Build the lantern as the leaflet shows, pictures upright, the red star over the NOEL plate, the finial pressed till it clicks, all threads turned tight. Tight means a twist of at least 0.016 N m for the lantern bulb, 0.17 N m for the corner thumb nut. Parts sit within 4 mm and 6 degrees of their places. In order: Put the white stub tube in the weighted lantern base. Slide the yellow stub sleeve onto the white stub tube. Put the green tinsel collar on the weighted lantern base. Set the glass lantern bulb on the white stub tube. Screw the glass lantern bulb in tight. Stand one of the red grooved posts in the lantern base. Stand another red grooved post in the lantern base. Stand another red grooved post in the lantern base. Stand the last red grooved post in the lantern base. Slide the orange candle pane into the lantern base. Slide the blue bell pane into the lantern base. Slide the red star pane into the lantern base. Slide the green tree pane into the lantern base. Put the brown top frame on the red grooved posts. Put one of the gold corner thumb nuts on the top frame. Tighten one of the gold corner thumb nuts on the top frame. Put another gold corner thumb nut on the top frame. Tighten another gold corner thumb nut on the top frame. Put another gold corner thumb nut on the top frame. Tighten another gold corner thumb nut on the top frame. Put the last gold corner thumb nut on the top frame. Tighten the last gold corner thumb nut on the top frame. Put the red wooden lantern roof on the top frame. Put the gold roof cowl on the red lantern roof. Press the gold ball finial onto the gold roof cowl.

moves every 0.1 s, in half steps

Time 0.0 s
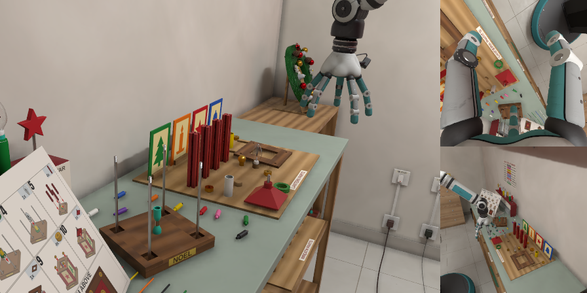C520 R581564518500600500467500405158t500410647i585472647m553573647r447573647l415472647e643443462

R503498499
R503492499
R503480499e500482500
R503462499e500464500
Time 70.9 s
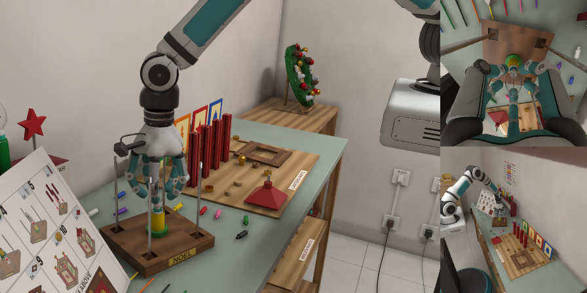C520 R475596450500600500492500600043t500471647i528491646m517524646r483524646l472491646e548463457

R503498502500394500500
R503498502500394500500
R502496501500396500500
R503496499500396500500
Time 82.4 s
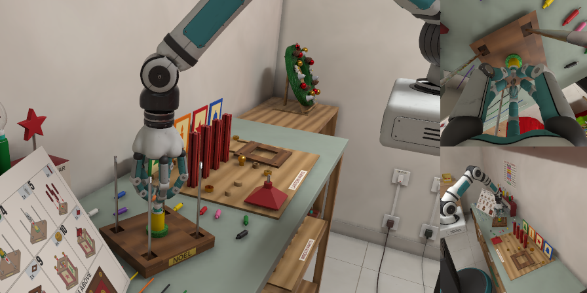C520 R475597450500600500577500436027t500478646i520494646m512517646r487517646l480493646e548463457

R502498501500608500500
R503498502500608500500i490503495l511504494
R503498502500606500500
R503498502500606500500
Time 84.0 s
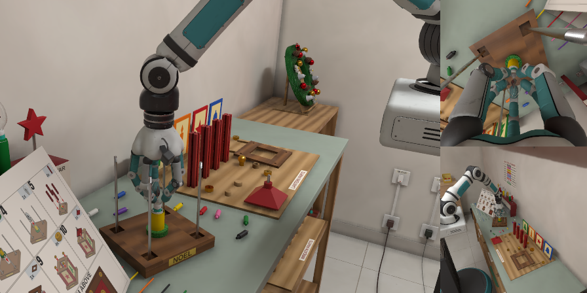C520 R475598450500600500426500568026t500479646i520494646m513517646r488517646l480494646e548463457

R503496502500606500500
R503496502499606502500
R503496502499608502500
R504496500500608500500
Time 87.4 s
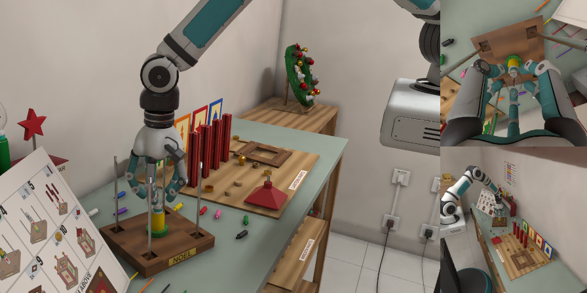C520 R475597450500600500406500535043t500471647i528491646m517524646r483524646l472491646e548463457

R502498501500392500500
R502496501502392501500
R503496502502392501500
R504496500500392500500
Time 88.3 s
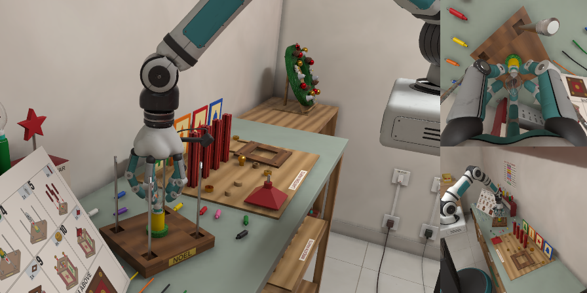C520 R475597450500600500427500432043t500471647i528491646m517524646r483524646l472491646e548463457

Rt500503500i498501500m499498500r501498500l502501500
Rt500507500i494502500m497496500r503495500l506502500
R503498499500502500500t500510500i491503500m495493500r505492500l509503500
R503498499500506500500t500505500i496501500m496495500r503496500l504502500
R502500501500522500500t500504500i495501500r503496500l505502500
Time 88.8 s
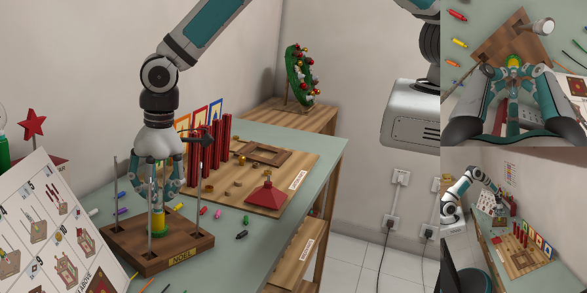C520 R475597450500600500425500433030t500478647i521493647m514519646r486519647l478493647e548463457

R502500501500542500500t500502500i499500500m500499500r501499500l501500500
R503500502500568500500t500505498i495502498m497496498r504495498l506502498
R502500501500592500500t500508496i490503495m494492496r506491495l510503495
R502500501499604502500t500510495i488504494m492490494r508489493l512504494
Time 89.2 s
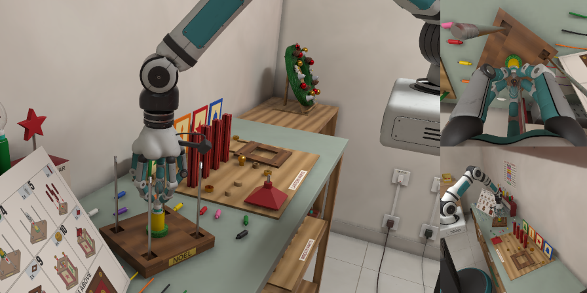C520 R475598450500600500403500475028t500479647i520493646m513518646r487518647l480494647e548464457

R502500501499606502500l511503494
R502498501500606500500r507490494
R502498501500606500500
R502498501500606500500
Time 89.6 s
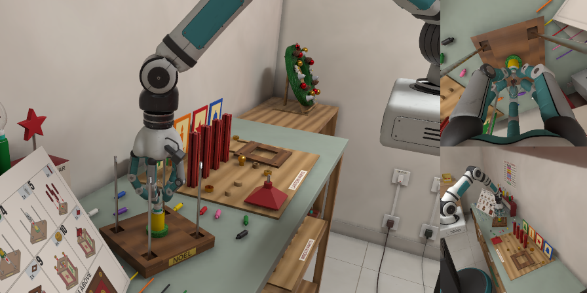C520 R475598449500600500414500551027t500479647i520494646m513517646r487517646l480493646e548464457

R503498502499604502500
R503498502499604502500
R503498502500606500500
R503498502500606500500i490506494m490494494r504489494l511500494
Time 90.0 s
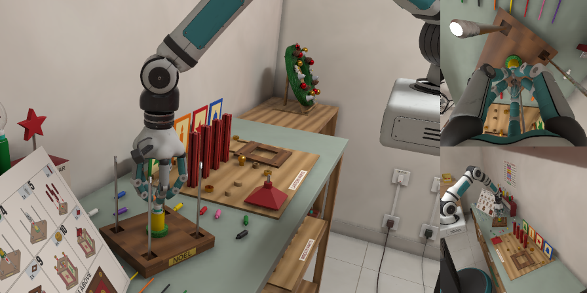C520 R475598450500600500474500597027t500479647i518489646m516515646r491519646l479498646e548464457

R502496501500606500500i492511495m487496495r500488495l512495495
R502496501500608500500i494515495r497485495l512494495
R503496502500608500500i496516495m487498495r494483495l514492495
R503494502502592501500
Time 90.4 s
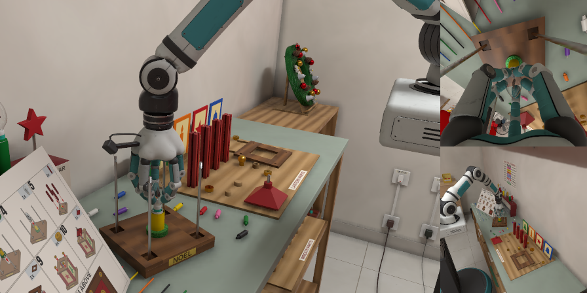C520 R475598450500600500549500587026t500480647i518490646m514515646r492520646l480494646e548464457

R504494500500552500500
hold
R503494502i491511494m491493495l509503495
hold
Rt500505497i494505497m495496497r501493497l505502497
Rt500501500i499501500m499499500r500499500l501500500
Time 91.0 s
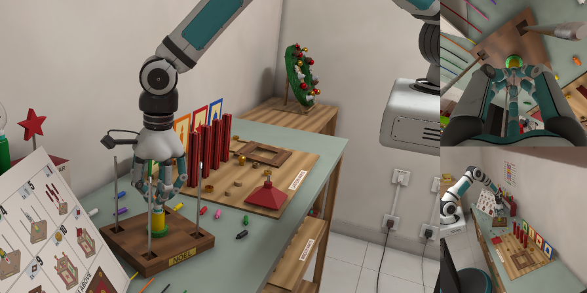C520 R475598449500600500567500575026t500480647i520492646m513517646r488517646l482490646e548464457

Rt500499500i501500500m500501500r499500500l500499500
R503494502m500501500r499500500l500499500
Rt500499499i501501499m500501499r499500499l500499499
R502496501500502500500i501501499r499501499l499500499
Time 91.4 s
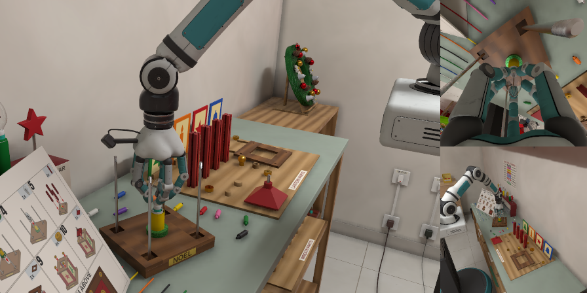C520 R475598450500600500567500574030t500477647i522491646m513519646r487518646l480489646e548464457

Rt500497500i504500500m502503500r498503500l496499500
Rt500491500i509498500m505507501r496506501l491499500
R503488502m505507501r496506501l491500501
R503462502t500495500i505499501m504504501l494501501
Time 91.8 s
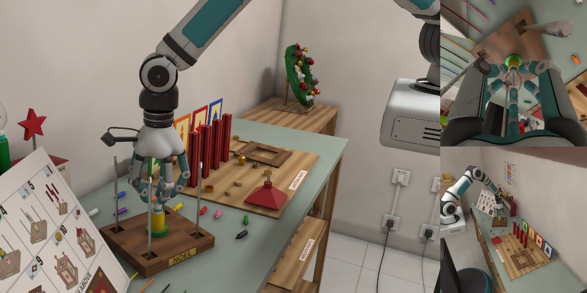C520 R475596450500600500568500574044t500469647i529490646m517525646r483524647l473489646e548463457

R503430502i501500501m501501501l497502501
R506400509
R511388528500498500500
R522400565500494500500
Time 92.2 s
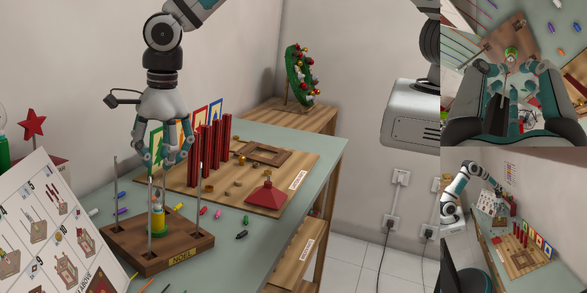C520 R476576454500600500567500575046t500469647i529490647m518525647r482525647l471490647e556452459

R530428598500492500500
R536460618500492500500
R539484624500492500500
R540502627501490498500
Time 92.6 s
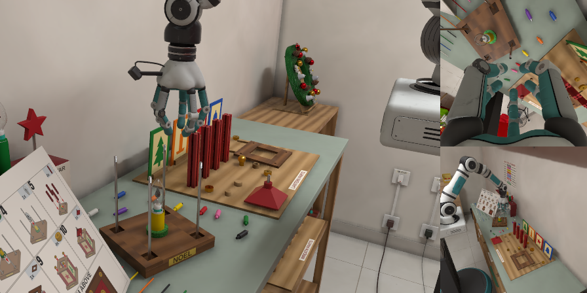C520 R484569479499600500562501578046t500469647i529490647m518525647r482525647l471490647e564444470

R540510627501490498500
R540510627501492498500
R540506627502492501500
R540504627502490501500
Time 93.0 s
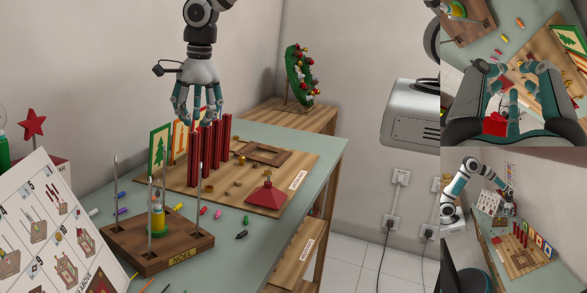C520 R492571506499600500556501583046t500469647i529490647m518525647r482525647l471490647e567443481

R542504628500490500500
R542504628501490498500
R539504629503492499500
R539504629502492501500
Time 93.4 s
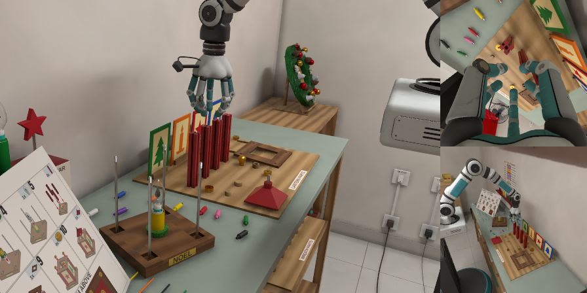C520 R500572530500600500551500586046t500469647i529490647m518525647r482525647l471490647e570445493

R540504627500490500500
R540502627502490501500
R541502625503492499500
R539498622503492499500
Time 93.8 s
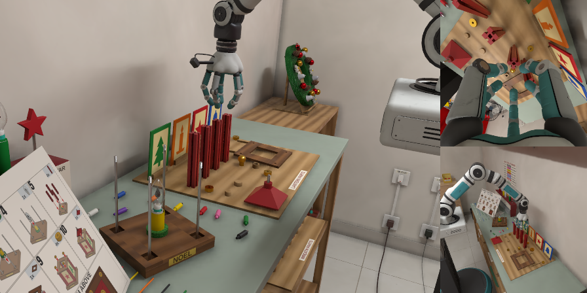C520 R509573560500600500544500590046t500469647i529490647m518525647r482525647l471490647e573450505

R533504604500492500500
R521522566
R512532531503498499500
R504520509
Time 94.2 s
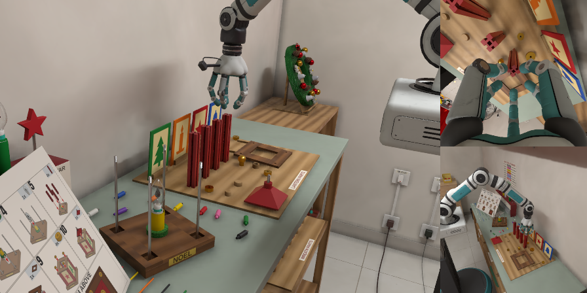C520 R513578573500600500541500591046t500469647i529490647m518525647r482525647l471490647e573456514

hold
hold
hold
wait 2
R500500496
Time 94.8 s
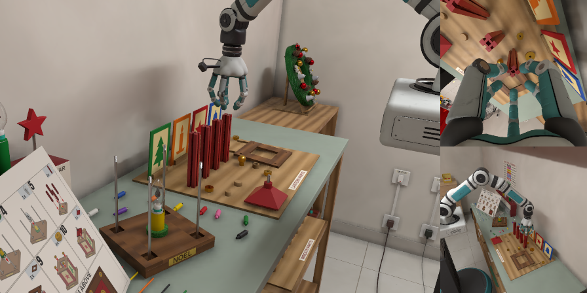C520 R513578573500600500542499591046t500469647i529490647m518525647r482525647l471490647e573456514

hold
hold
hold
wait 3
R503520499
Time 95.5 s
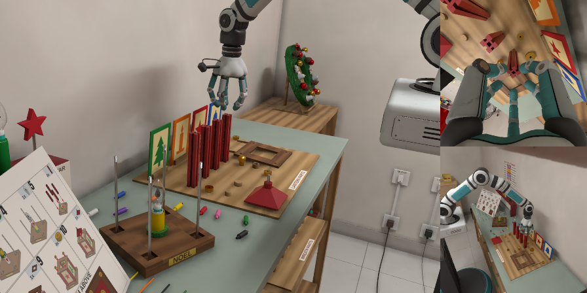C520 R513578572500600501542499591046t500469647i529490647m518525647r482525647l471490647e573456514

R504542500499498502500
R504550500
R502542501
R503524499
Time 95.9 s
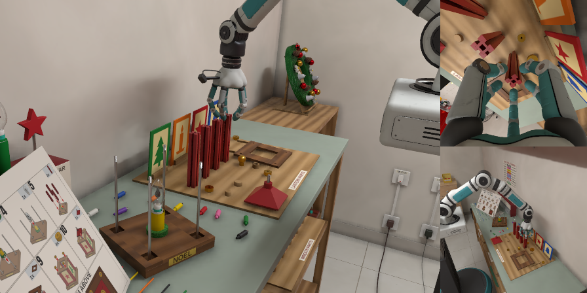C520 R513588573500600500541500591046t500469647i529490647m518525647r482525647l471490647e570461517

R501506498500500500500
hold
hold
R503498499t500503500i498501500m498498500r501498500l502501500
Rt500506500i494502500m496495500r503495500l505502500
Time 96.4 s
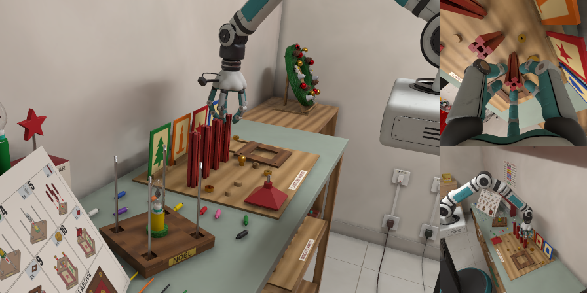C520 R513589573500600500541500591044t500470647i529490647m517524647r482524647l471491647e570462517

Rt500509500i491503500m494492500r505493500l509503500
Rt500510500i489504500m494491500r506491500l511504500
Rt500511500i489504500m495492500r507491500l511504500
Rt500506499i494502499m496494499r504495499l506502499
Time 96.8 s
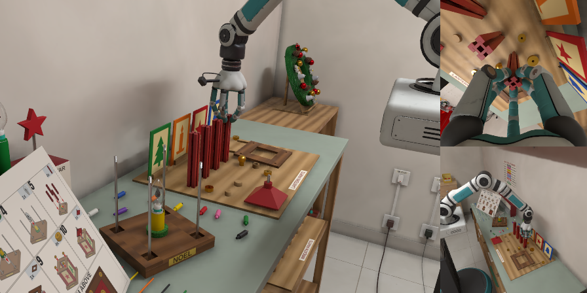C520 R513588573500600500541500591025t500480648i519494648m512517648r488517648l482494648e570461517

Rt500501499i498501499m499498499r501499499
R501496498t500509494i487504492m492488492r508488492l512503493
R501476498t500517491i477507486m486480486r514480486l521507487
R503450499t500523487i470510479m482474479r518474480l529509480
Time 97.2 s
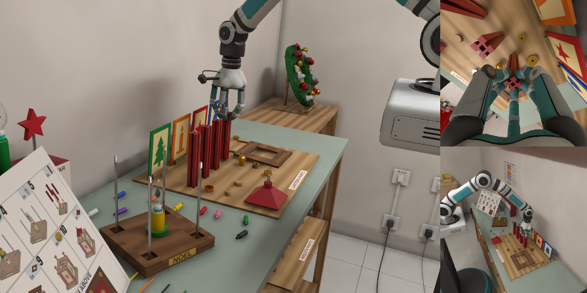C520 R513587573500600500541500591021t500481647i518494647m509515647r491515646l483495647e570460516

R503420499t500523486r515476481
R502398497m487475481r511476483l529509480
R499382490500502500500i471508480m488475482
R495378481i472505481r510476484l528508480
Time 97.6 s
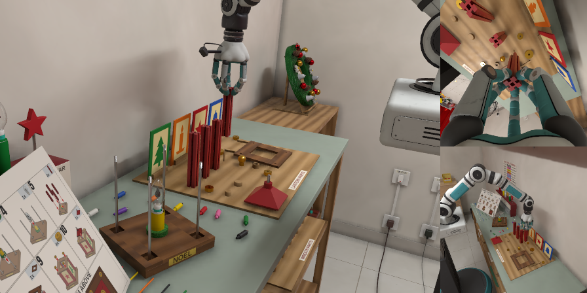C520 R513564571499600500542500591018t500481647i516497646m507514646r493514645l483495646e576451511

R489378468498504499500
R485382456498506499500i472504481m490475482r509476484
R481392442500506500500
R478410428500508500500
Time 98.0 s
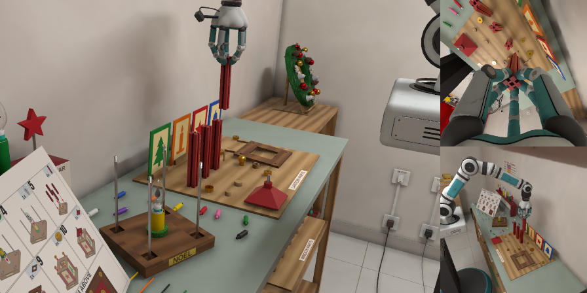C520 R509540561499600500545500589017t500480647i516497646m506513645r492513645l484497646e582441501

R471458410498510499500i472504481m492476484l528506481
R464502394498512499500
R460516385500512500500m493476484r508477485l529506480
R459508382500514500500
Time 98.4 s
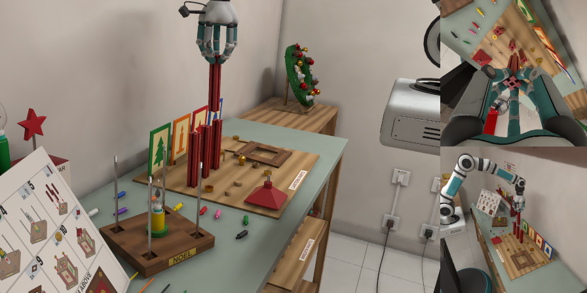C520 R500539538500600500553500585017t500480647i516496646m507513645r492513645l484496646e582436491

R460494380500514500500
R462486381497512501500
R461482383497512501500t500524485i471504480m494476485r507478486l529505480
R463484384499514502500
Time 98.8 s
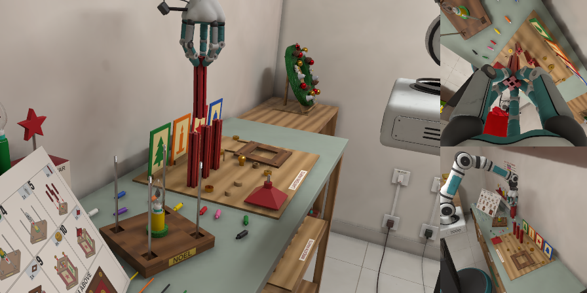C520 R491536513500600500561500579017t500480647i516496646m507513646r492513645l484496646e580435482

R460484385499514502500
R460482385497512501500t500525485m495477486r506478487
R460482385498512499500
R462482386500514500500
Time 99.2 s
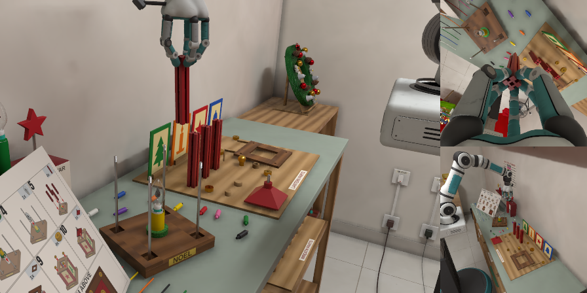C520 R482533487500600500568500573018t500480647i516496646m507513646r492513645l484496646e577435473

R465488392499512502500i470503480m496477486r505478487
R471500405499510502500
R483522443t500525484r504478488l529504480
R495536481
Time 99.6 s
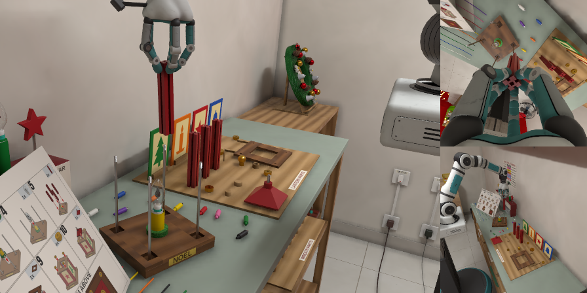C520 R475536471500600501573500569018t500480647i516496646m507513646r492513645l484496646e572438467

R503528502497502501500m497477487r503479488
hold
hold
Rt500526484m498478488r502479489
